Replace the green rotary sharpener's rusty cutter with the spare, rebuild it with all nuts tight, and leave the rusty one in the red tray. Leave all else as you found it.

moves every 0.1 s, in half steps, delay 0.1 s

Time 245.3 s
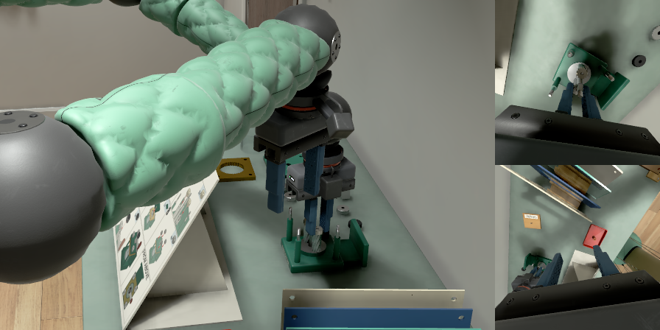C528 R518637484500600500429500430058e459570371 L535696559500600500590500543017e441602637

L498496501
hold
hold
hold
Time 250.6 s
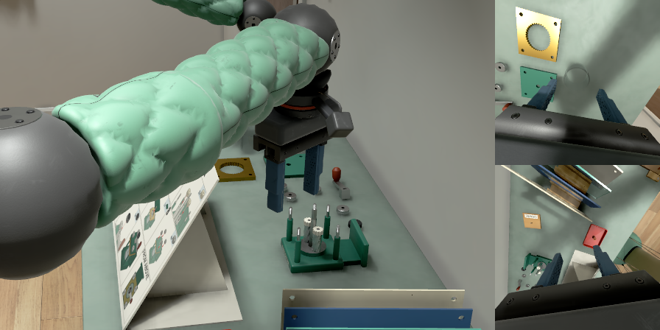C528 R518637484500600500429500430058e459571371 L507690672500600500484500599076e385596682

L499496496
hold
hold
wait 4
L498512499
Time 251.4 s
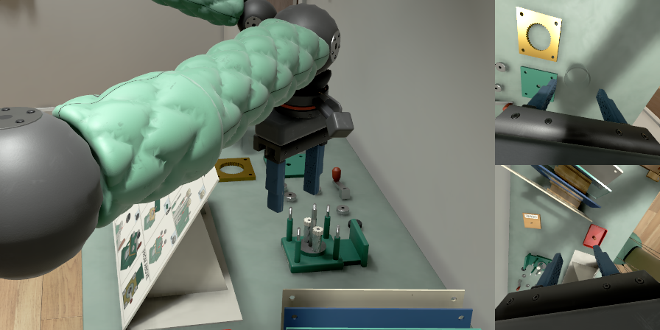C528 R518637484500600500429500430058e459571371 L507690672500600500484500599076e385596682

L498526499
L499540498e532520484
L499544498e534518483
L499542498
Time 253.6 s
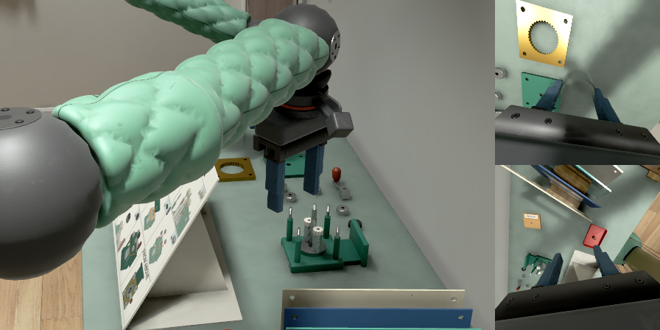C528 R518637484500600500429500430058e459571371 L509700666500600500484500599060e389600680

L517474424e544498478
L520470406e547500475
L521466394e555500471
L523464390e558498467
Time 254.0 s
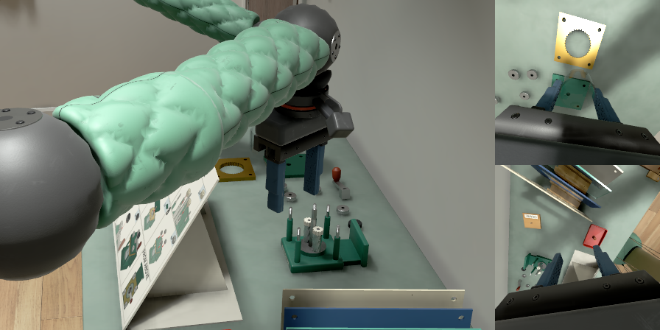C528 R518637484500600500429500430058e459571371 L513694648500600500484500599060e395598677

L523464388e561500464
L525466389e566500459
L523466390e570500456
L525464390e568500454
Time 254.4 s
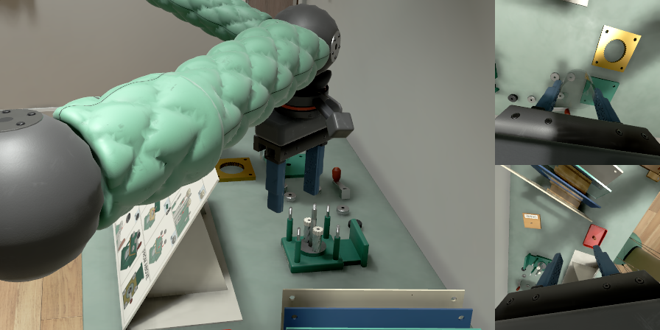C528 R518637484500600500429500430058e459571371 L518688625500600500484500599060e404596672

L523464388e569502450
L523466390e571498446
L523466388e569498445
L525464390e570498442
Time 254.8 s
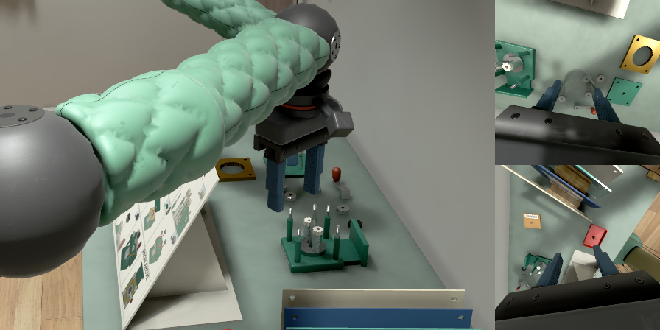C528 R518637484500600500429500430058e459570371 L524681602500600500484500599060e415594665

L523466388e568502439
L525462389e570498433
L519470401e563502437
L516474417e558500440
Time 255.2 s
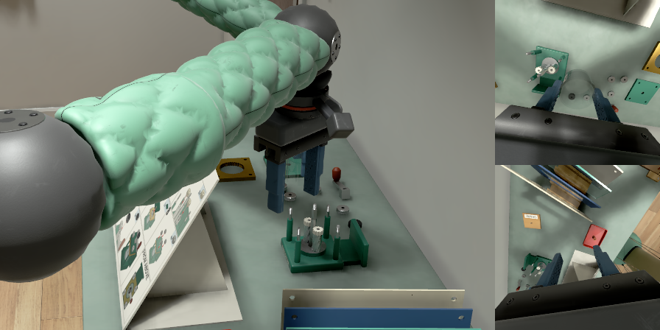C528 R518637484500600500429500430058e459571371 L529676583500600500484500599060e427592655

L512480431e550504446
L512484441e542508452
L509500450e536514457
L506520458e534524458
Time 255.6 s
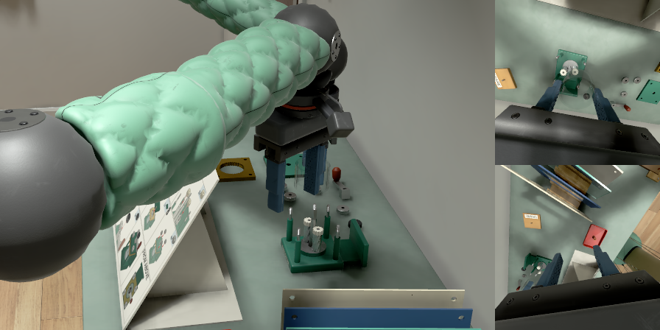C528 R518637484500600500429500430058e459570372 L532672567500600500483500599060e434591646

L503544476e527534464
L500556492e518536474
L498552499e512534481
L498538499e512530481
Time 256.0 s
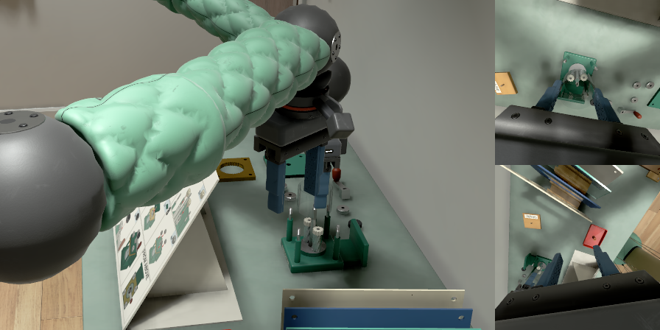C528 R518637484500600500429500430058e459570372 L533682562500600500483500599060e438595642

L498518501e511520483
hold
L498496499
hold
hold
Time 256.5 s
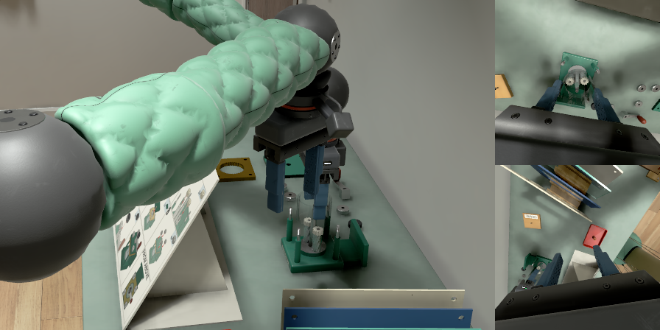C528 R518637484500600500429500430058e459570371 L533686562500600500484500599060e438598641

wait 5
L496496501
hold
hold
hold
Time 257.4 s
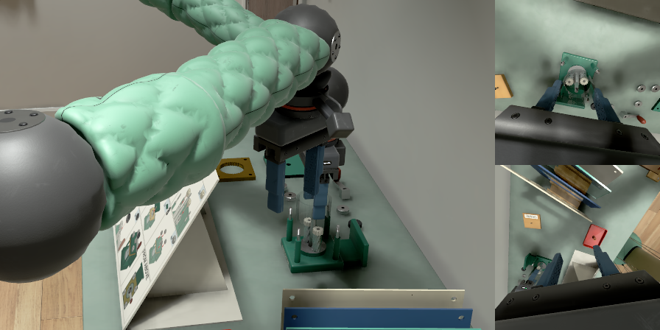C528 R518637484500600500429500430058e459570371 L533686563500600500484500599060e438598642

L498500499
L498504499
L498506499
L498508499
L498508499
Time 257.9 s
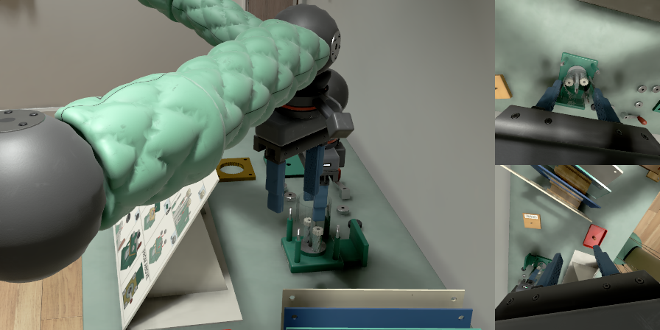C528 R518637484500600500429500430058e459570371 L533687563500600500484500599060e438598641

L498508499
L498508499
L496508499
L496508499
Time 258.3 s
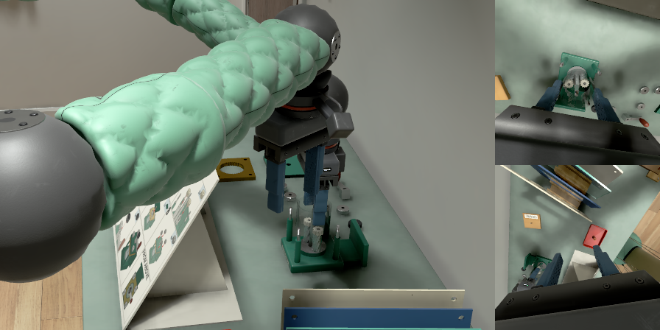C528 R518637484500600500429500430058e459570371 L533689563500600500484500599060e438599641

L498508499
L498508501
L498506501
L498506499
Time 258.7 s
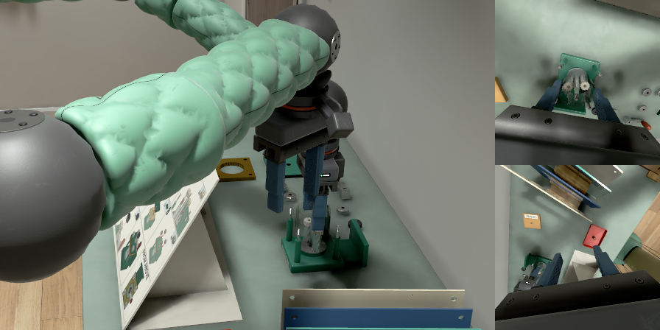C528 R518637484500600500429500430058e459570371 L533692563500600500484500599060e438601641

L499508498
L498508499
L498508499
L498508499
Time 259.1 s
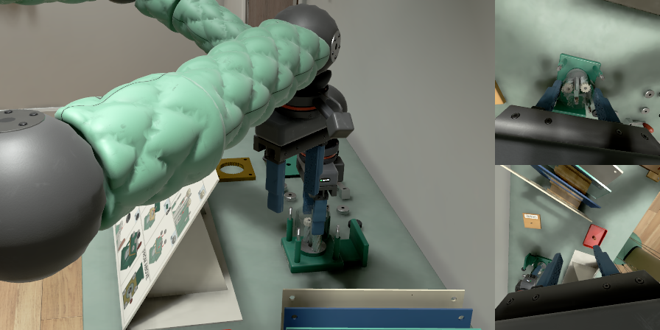C528 R518637484500600500429500430058e459570371 L533694563500600500484500599060e438602640

L498508499
L498508499
L496508499
L496508499e514508481
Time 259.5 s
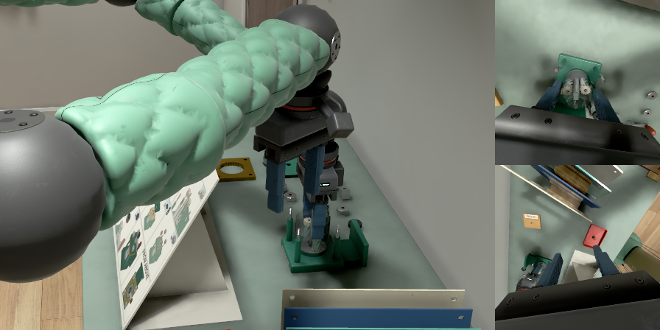C528 R518637484500600500429500430058e459570371 L533696563500600500484500599060e438603640

L498506499
L500506500
L498508499
L498508499
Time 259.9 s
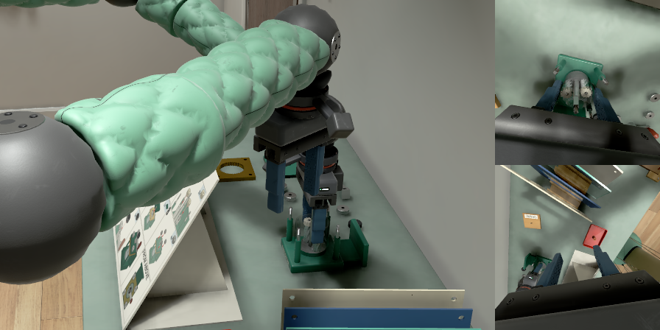C528 R518637484500600500429500430058e459571371 L533699563500600500484500599060e439603639

L498508499
L498496499
hold
hold
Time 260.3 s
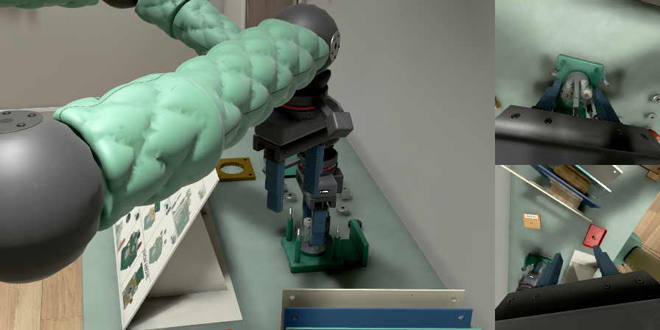C528 R518637484500600500429500430058e459571372 L533699563500600500484500599060e439604639

hold
L496496499
hold
hold
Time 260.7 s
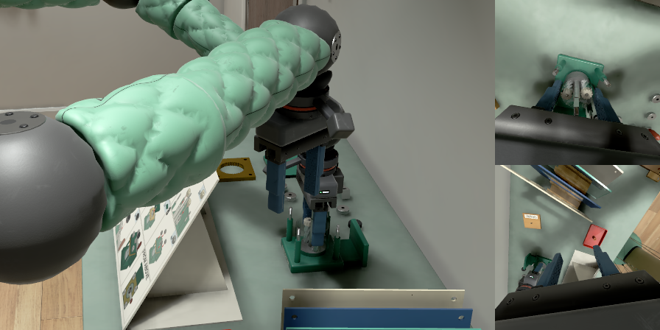C528 R518637484500600500429500430058e459571371 L533700563500600500484500599060e439604639

L500498500
hold
L500498500
L498498501
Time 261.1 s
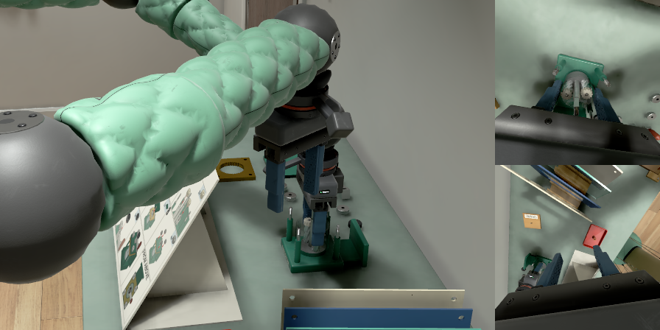C528 R518637484500600500429500430058e459571371 L533700563500600500484500599060e439604639

L495496503
L493496502
L494496500
L494498498
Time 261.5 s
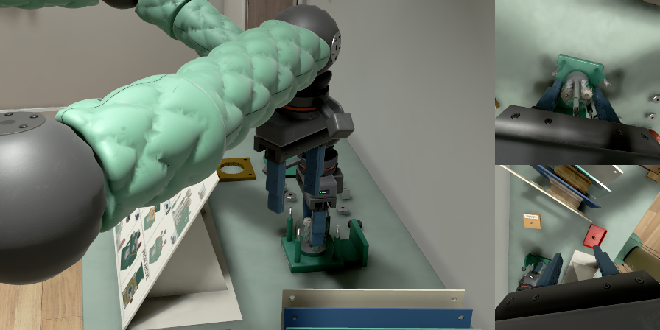C528 R518637484500600500429500430058e459571371 L533700563500600500484501599060e439604640

L495498496
L497496497
L499496498
L501496498
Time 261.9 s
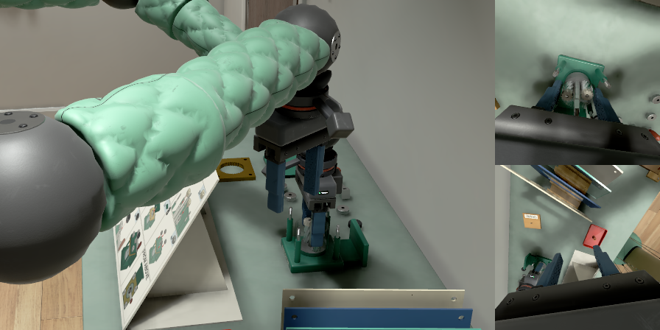C528 R518637484500600500429500430058e459570371 L533700562501600500483500599060e439604639

L502496501
hold
L498498501
L496498501
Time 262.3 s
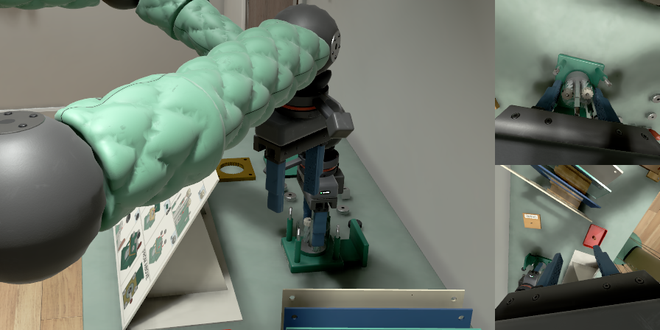C528 R518637484500600500429500430058e459571371 L534700563500600500484500599060e439604639

L496498501
hold
hold
L496498499
L496502499
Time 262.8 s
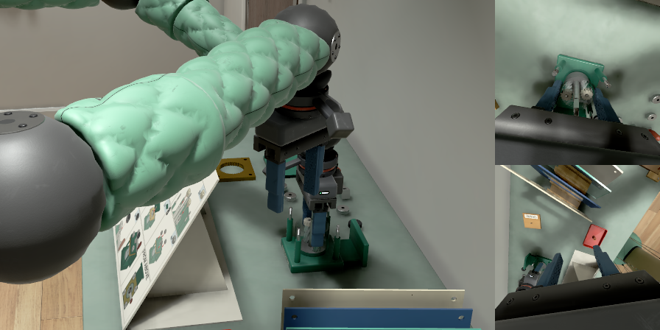C528 R518637484500600500429500430058e459571371 L533700563500600500484500599060e439605639

L498506499
L498508499
L498506499
L498496499
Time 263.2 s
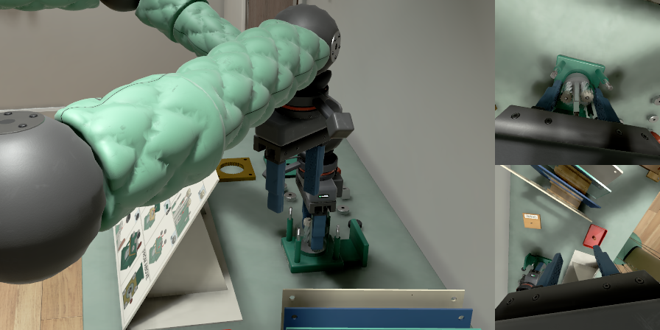C528 R518637484500600500429500430058e459571371 L533701563500600500484500599060e439605639

hold
hold
hold
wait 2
L498496499500500500516
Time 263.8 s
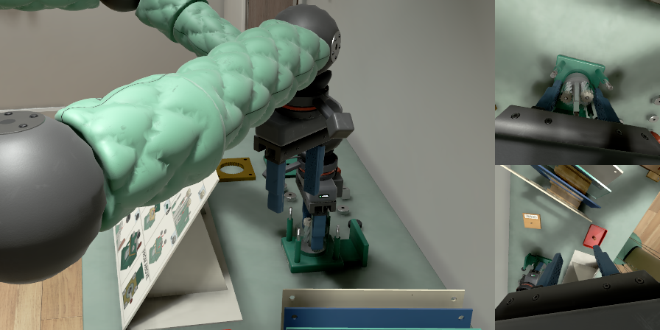C528 R518637484500600500429500430058e459571371 L533701563500600500484500599060e439606639

hold
hold
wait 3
L496478499
L496454499
